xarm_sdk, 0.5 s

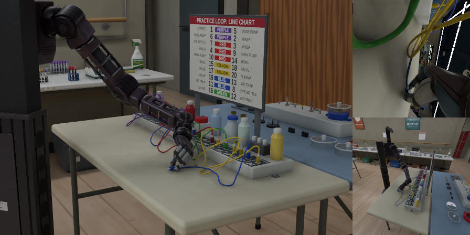R -17 -572 11, -65 40 -64, -59 -80 9, 2, tips 13 28 104, 13 48 105, 5 37 57, -9 34 51, -18 34 46. Base. Camera -1453 -1005 526, 93 28 -22, 28 -96 0
arm.set_servo_cartesian([-17.2, -572.3, 11.4, 171.7, 49.4, -42.7])
arm.set_gripper_position(19)
arm.move_thumb(12.6, 27.9, 104.0)
arm.move_index(13.4, 47.9, 105.3)
arm.move_middle(4.9, 36.7, 57.2)
arm.move_ring(-8.5, 34.1, 51.2)
arm.move_little(-17.7, 33.7, 46.3)
base.move(0.0, 0.0, 0.0)

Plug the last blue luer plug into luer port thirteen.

arm.set_servo_cartesian([-11.4, -567.6, 76.7, 172.8, 44.7, -41.9])
arm.set_gripper_position(3)
arm.move_thumb(13.6, 39.1, 101.0)
arm.move_index(15.4, 35.8, 101.5)
arm.move_middle(5.0, 37.8, 52.9)
arm.move_ring(-8.5, 35.2, 48.1)
arm.move_little(-18.0, 34.6, 43.2)
